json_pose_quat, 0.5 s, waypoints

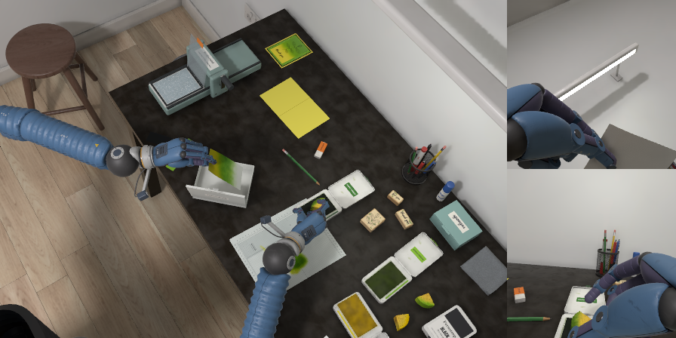R 1031 -51 86, 48 59 -65, 88 -30 38, 39, tips 15 3 143, 15 79 142, 6 35 81, -9 32 71. L 820 142 270, 79 -43 -44, -37 24 -90, 0, tips 16 -33 144, 15 -45 143, 6 -38 74, -9 -36 58. Camera 471 -495 1568, 29 38 -88, 83 -55 4
{"right": {"position": [1.031, -0.051, 0.086], "rotation": [0.077, -0.691, -0.588, -0.413], "gripper": 0.039, "thumb": [0.015, 0.003, 0.143], "index": [0.015, 0.079, 0.142], "middle": [0.006, 0.035, 0.081], "ring": [-0.009, 0.032, 0.071]}, "left": {"position": [0.820, 0.142, 0.270], "rotation": [0.280, -0.421, 0.736, -0.450], "gripper": 0.000, "thumb": [0.016, -0.033, 0.144], "index": [0.015, -0.045, 0.143], "middle": [0.006, -0.038, 0.074], "ring": [-0.009, -0.036, 0.058]}}

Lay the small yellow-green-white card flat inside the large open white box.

{"right": {"position": [1.045, -0.063, 0.086], "rotation": [0.131, -0.794, -0.444, -0.394], "gripper": 0.038, "middle": [0.006, 0.034, 0.081], "ring": [-0.008, 0.031, 0.071]}, "left": {"position": [0.863, 0.202, 0.182], "rotation": [0.196, -0.350, 0.806, -0.436], "thumb": [0.015, -0.045, 0.143], "index": [0.017, -0.033, 0.137], "middle": [0.006, -0.037, 0.070]}}
